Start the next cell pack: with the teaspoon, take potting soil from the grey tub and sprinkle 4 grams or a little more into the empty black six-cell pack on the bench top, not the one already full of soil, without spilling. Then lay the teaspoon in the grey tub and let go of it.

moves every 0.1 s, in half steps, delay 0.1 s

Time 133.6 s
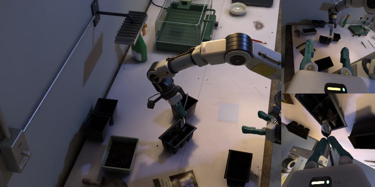C543 R523818561545587478461541583004e567736552 L570764497430529566569503572072e671708481

hold
hold
hold
hold
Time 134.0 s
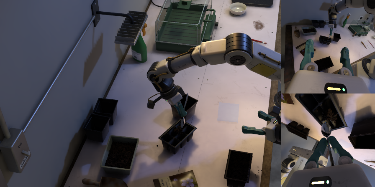C543 R523818561545587478461541583004e567736552 L570764497430529566569503572072e671708481

hold
hold
hold
hold
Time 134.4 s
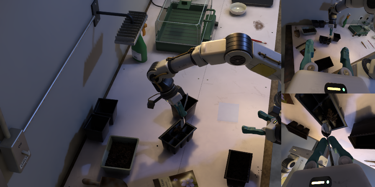C543 R523818561545587478461541583004e567736552 L570764497430529566569503572072e671708481

hold
hold
hold
hold
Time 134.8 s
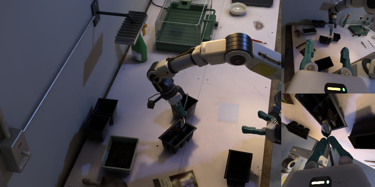C543 R523818561545587478461541583004e567736552 L570764497430529566569503572072e671708481

hold
hold
hold
hold
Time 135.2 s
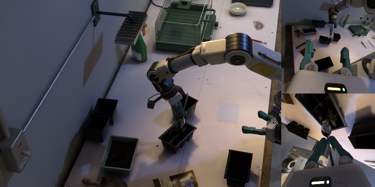C543 R523818561545587478461541583004e567736552 L570764497430529566569503572072e671708481

hold
hold
hold
hold
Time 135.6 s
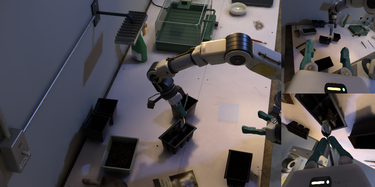C543 R523818561545587478461541583004e567736552 L570764497430529566569503572072e671708481

hold
hold
hold
hold
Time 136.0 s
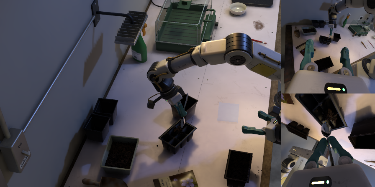C543 R523818561545587478461541583004e567736552 L570764497430529566569503572072e671708481

hold
hold
hold
hold
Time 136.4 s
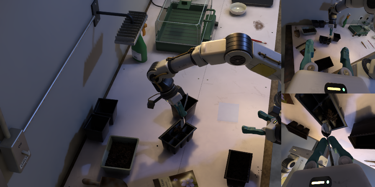C543 R523818561545587478461541583004e567736552 L570764497430529566569503572072e671708481

hold
hold
hold
hold
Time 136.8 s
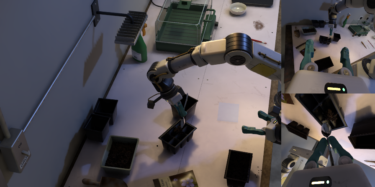C543 R523818561545587478461541583004e567736552 L570764497430529566569503572072e671708481

hold
hold
hold
hold
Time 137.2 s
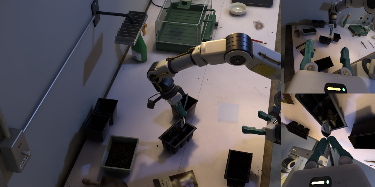C543 R523818561545587478461541583004e567736552 L570764497430529566569503572072e671708481

hold
hold
hold
hold
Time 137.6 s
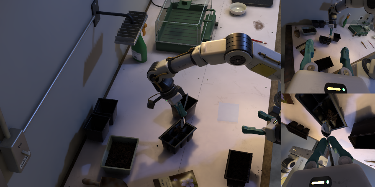C543 R523818561545587478461541583004e567736552 L570764497430529566569503572072e671708481

hold
hold
hold
hold
